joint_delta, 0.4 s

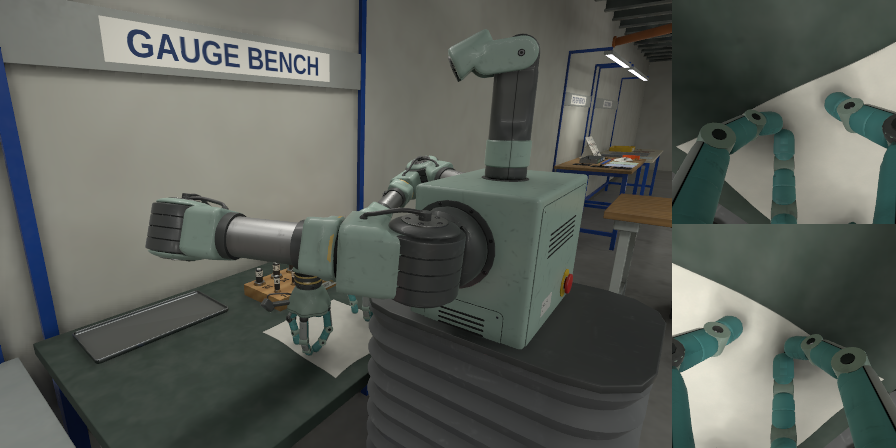R joints 95 30 -114 126 -123 83 75, 369 -113 875, -1 0 -100, -100 4 1, 27, tips 0 -45 147, 8 5 146, -9 4 146. L joints 93 27 -112 124 -123 85 71, 375 92 875, -1 -1 -100, 100 -4 -1, 27, tips 0 45 147, 9 -5 146, -9 -5 146. Torso joints 373. Base. Camera -191 641 1372, 64 -72 -26, -75 -67 0

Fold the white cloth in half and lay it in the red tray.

R498500499497502499498501t500500500i501500500m500501500 L498500499498501499498491t500487500i500500500m501500500
